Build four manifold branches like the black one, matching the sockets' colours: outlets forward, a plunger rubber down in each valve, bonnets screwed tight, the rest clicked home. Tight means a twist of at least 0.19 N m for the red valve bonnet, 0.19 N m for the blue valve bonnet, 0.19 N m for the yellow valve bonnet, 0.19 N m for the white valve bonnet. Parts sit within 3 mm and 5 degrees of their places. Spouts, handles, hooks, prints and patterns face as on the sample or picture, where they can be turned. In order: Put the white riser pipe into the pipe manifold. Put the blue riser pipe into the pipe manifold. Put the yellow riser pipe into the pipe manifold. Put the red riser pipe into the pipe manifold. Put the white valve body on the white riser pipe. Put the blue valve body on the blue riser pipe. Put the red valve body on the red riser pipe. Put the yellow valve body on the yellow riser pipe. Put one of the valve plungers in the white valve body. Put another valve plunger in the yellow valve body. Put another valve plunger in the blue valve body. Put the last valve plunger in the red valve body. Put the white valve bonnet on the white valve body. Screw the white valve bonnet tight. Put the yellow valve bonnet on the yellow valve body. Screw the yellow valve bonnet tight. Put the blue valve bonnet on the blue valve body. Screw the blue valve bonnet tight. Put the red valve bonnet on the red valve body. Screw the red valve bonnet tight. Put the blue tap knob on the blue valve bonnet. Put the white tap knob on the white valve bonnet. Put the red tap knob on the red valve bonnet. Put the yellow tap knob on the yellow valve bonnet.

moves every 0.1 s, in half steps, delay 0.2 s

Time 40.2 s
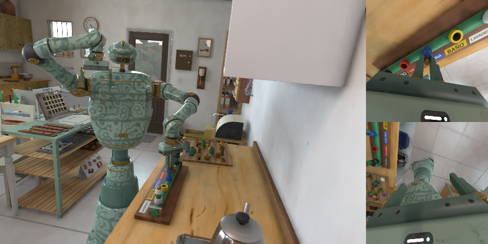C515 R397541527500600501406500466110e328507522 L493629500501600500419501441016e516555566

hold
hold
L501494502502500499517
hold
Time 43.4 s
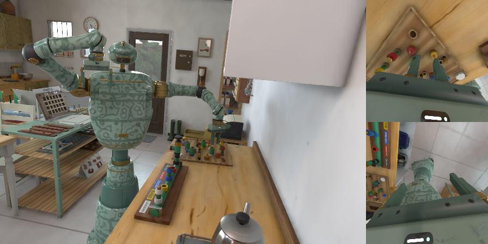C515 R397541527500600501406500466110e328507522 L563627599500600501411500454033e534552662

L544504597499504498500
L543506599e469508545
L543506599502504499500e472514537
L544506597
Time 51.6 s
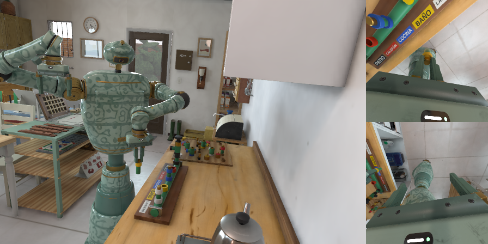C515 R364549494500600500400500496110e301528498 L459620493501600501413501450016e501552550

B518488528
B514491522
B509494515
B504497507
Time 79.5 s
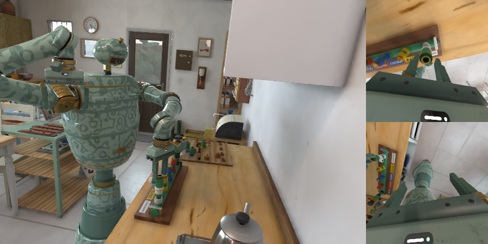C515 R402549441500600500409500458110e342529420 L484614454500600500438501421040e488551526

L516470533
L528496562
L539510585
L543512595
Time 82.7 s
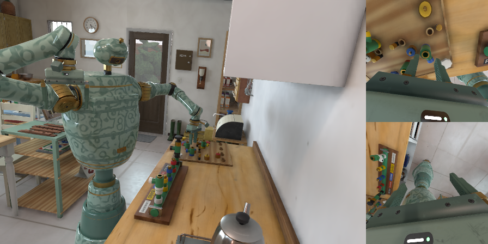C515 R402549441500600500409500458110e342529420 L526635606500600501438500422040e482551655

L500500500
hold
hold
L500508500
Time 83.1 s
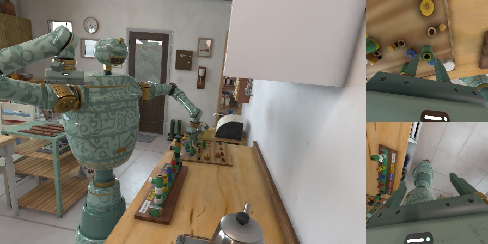C515 R402549441500600500409500458110e342529420 L526637607500600501438501422040e482551655

L500516500
L500518500500498500500
L500516500
L500510500
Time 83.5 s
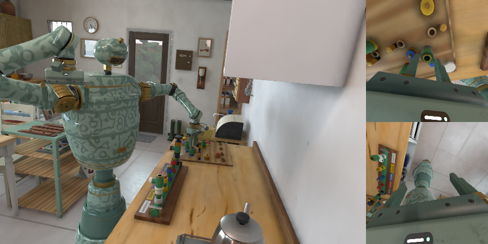C515 R402549441500600500409500458110e342529420 L526639606500600501439501421040e483552655

L499504498
hold
hold
L500500500500500500461
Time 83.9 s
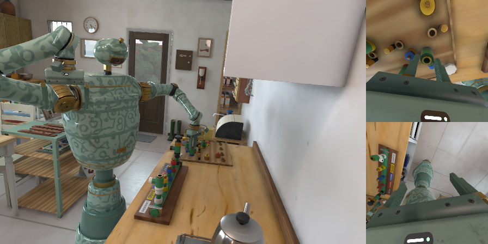C515 R402549441500600500409500458110e342529420 L526641606500600501439501421040e484552654

hold
hold
hold
hold
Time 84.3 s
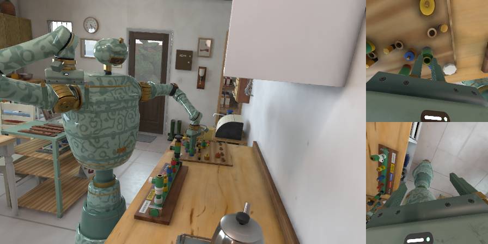C515 R402549441500600500409500458110e342529420 L526641606500600501439501421022e484552654

hold
L501474502
L500452496
L501458465500502500500
L507472432500504500500
L510476409500506500500
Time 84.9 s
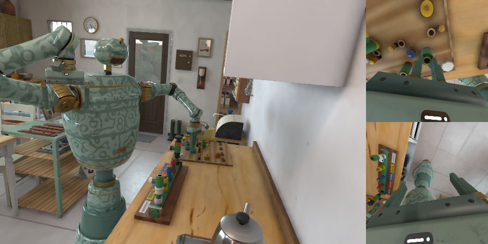C515 R402549442500600500409500458110e342529420 L526634603500600501438501421022e484551654

L511476400500506500500
L508474397498506501500e566504440
L503472397497506499500e562496436
L499470397499506498500
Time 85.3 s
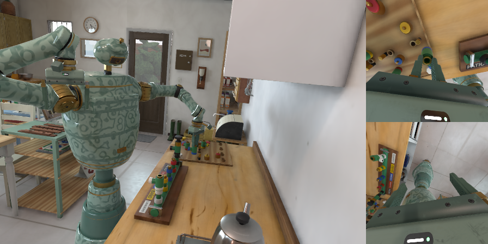C515 R402549441500600500409500458110e342528420 L528629582500600501435500424022e497553643

L495472398500504500500
L490472398498504501500
L484472398498506501500
L477472401500506500500
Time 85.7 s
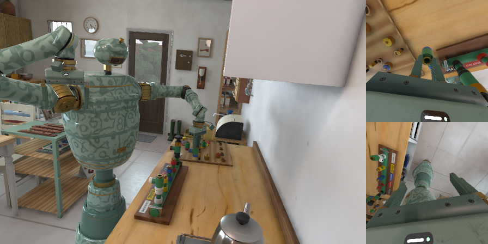C515 R402549441500600500409500458110e342528420 L528623559500600501432501426022e510551627

L470472402500506500500
L463472405497506499500
L456472408498506501500e520476412
L447472414500506500500
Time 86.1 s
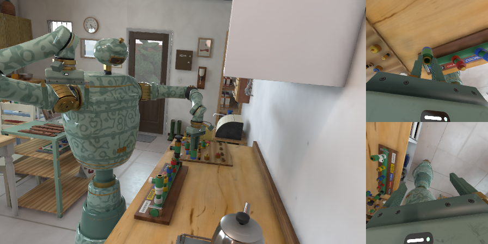C515 R402549441500600500409500458110e342528420 L521617537500600500429501430022e517549608

L441472418500506500500
L434474423498506501500
L431474422498506501500
L429474423500506500500
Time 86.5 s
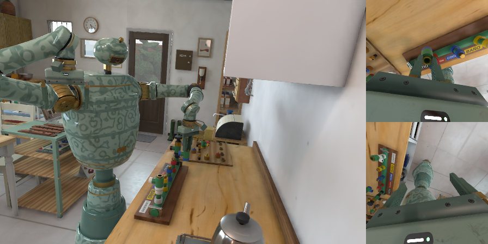C515 R402549441500600500409500458110e342528420 L509611518500600501426501433022e519543589

L433476426500506500500
L446492442
L462508461498502501500
L482510482
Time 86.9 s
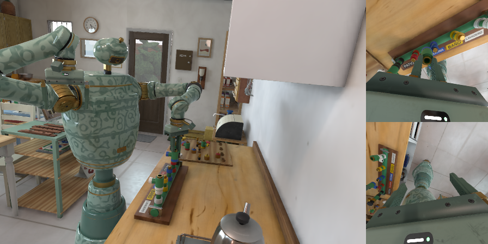C515 R402549441500600500409500458110e342528420 L495607503501600501423501436022e517539570

L494502496
hold
hold
L503510501
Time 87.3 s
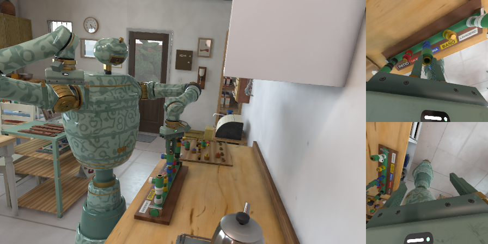C515 R402549441500600500409500458110e342528420 L492608500500600500423500436022e516540567

L503520501500498500500
L501520502
L500514500
L500508500
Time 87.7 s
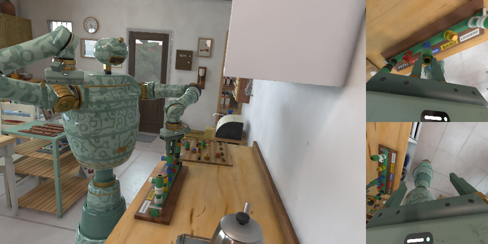C515 R402549441500600500409500458110e342528420 L493612500500600500424500435022e516542567

hold
hold
hold
L498512501
L498524501
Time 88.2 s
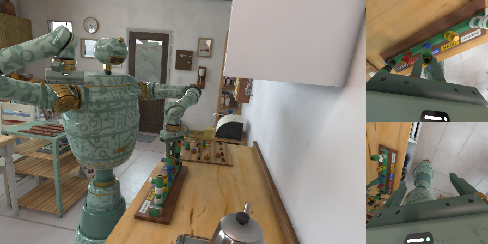C515 R402549441500600500409500458110e342528420 L493613500500600500424500435022e516543567

L500528500
L500534500
L501536502
L501536502
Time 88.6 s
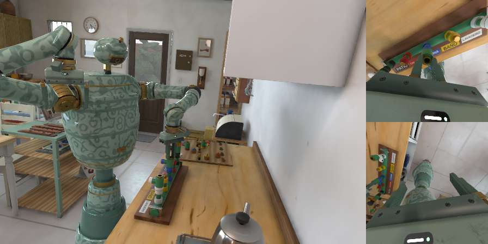C515 R401548442500600500409500458110e342528420 L492615500501600500424501435022e516544566

hold
hold
L500516500
L500500500
L498496501
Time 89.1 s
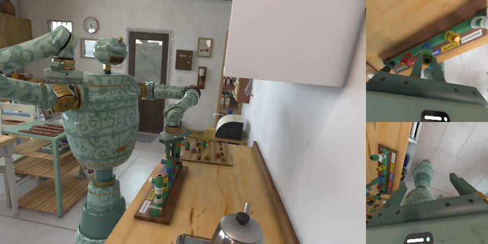C515 R401549442500600500409500458110e342528420 L493615500501600500424500436022e516544567

L498494501
hold
hold
L500496500500500500517
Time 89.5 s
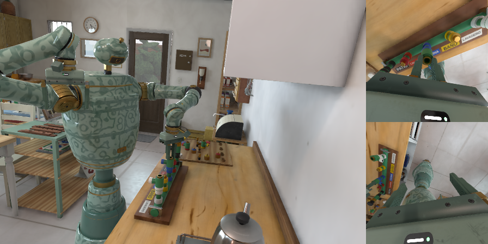C515 R402549441500600500409500458110e342528420 L493615500500600500423500436022e516544567

hold
hold
hold
L500496500
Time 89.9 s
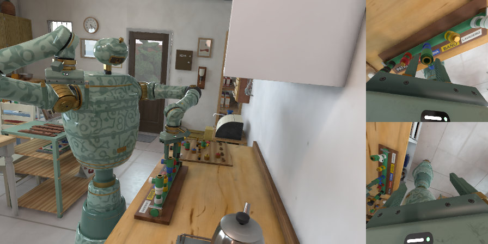C515 R402549441500600500409500458110e342528420 L493615500500600500423500436039e516544567

L498476501
L499452503
L505436511
L514432524501504502500
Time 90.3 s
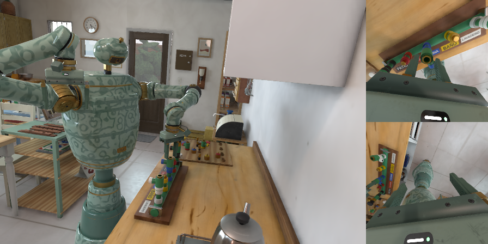C515 R402549441500600500409500458110e342528420 L493611500500600500424500436039e516540567

L531450550503508501500
L546476574502508499500
L552500585500508500500e514516596
L553516586500508500500e510530598
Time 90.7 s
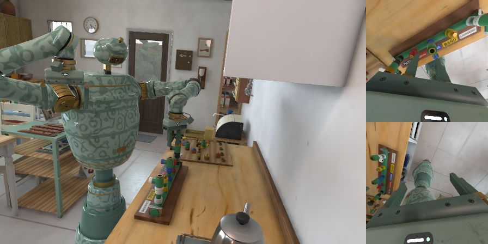C515 R402549441500600500409500458110e342528420 L498599508500600500421500438039e518534580

L551524587503508501500
L550526590503508501500
L545528589500508500500
L545526589500508500500
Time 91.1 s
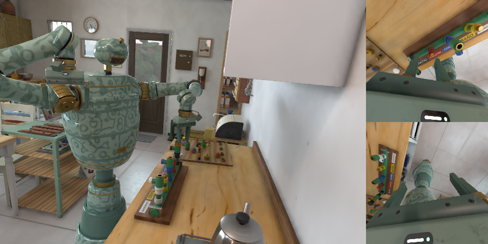C515 R402549441500600500409500458110e342529420 L509602527500600500418500443039e518540601

L542526593502510499500
L536526593502510499500
L531526596502508499500
L529526596502508499500
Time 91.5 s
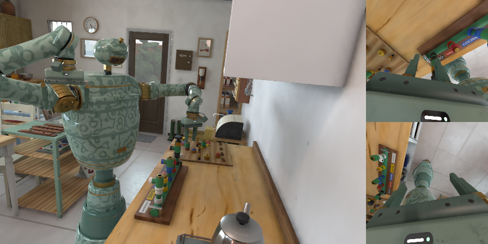C515 R402549441500600500409500458110e342529420 L519608547500600500414500449039e512546622

L522526597502508499500
L519526598500508500500
L511526599500508500500
L504524600502508499500
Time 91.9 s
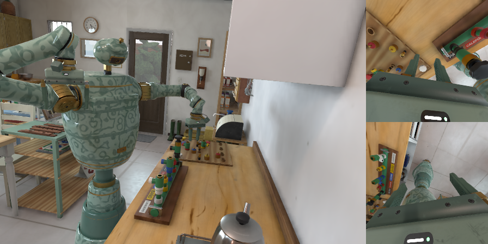C515 R402549441500600500409500458110e342529420 L524614569499600500411500455039e501550639

L500524600502508499500
L493524598500508500500
L488524598500508500500
L485524599502508499500e424504546
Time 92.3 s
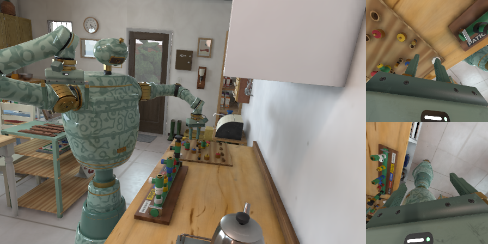C515 R402549441500600500409500458110e342529420 L525620591500600500408500461039e486551653

L483524600502508499500e424506540
L485526599500508500500e424506536
L486532597500508500500e433506526
L486538588502508499500e445508518
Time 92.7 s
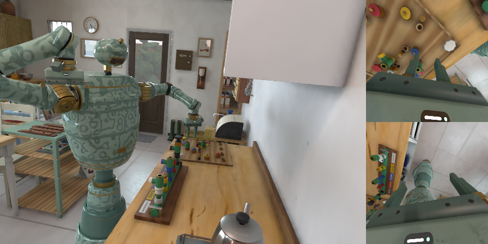C515 R402549441500600500409500458110e342528420 L521625613500600500406500467039e469552662

L491544562502506499500
L494544533500504500500
L497528514
hold
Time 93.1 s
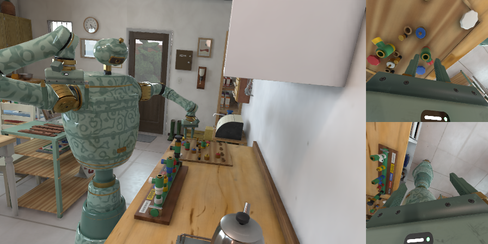C515 R402549441500600500409500458110e342529420 L519634630500600500404500472039e461554664

hold
hold
hold
hold
L501500497
